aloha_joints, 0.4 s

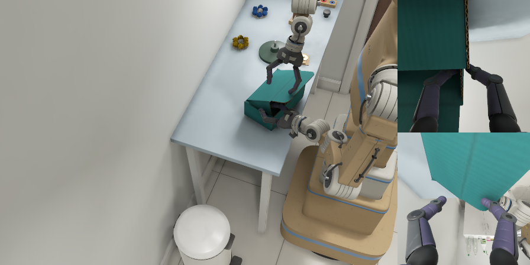R joints 89 6 -95 101 -61 -12 13, 353 42 202, 13 41 -90, -98 20 -5, 68, tips 0 -43 146, 0 42 146. L joints 10 25 -79 99 51 -19 -70, 395 85 98, 89 -35 -28, 37 93 0, 8, tips 0 11 146, 0 -14 145. Torso joints 536. Base. Camera 162 1053 1394, 27 -50 -82, -93 -37 -8
[0.168, 0.440, -1.381, 1.726, 0.882, -0.325, -1.219, 0.06, 0.000, 0.011, 0.146, 0.000, -0.014, 0.145, 1.557, 0.100, -1.660, 1.763, -1.070, -0.211, 0.229, 0.54, 0.000, -0.043, 0.146, 0.000, 0.042, 0.146, 0.536, 0.000, 0.000, 0.000]

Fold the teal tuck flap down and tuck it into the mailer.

[0.168, 0.440, -1.381, 1.726, 0.882, -0.325, -1.219, 0.09, 0.000, 0.014, 0.146, 0.000, -0.014, 0.146, 1.580, 0.111, -1.644, 1.753, -1.082, -0.179, 0.220, 0.55, 0.000, -0.044, 0.146, 0.000, 0.043, 0.147, 0.536, 0.000, 0.000, 0.000]
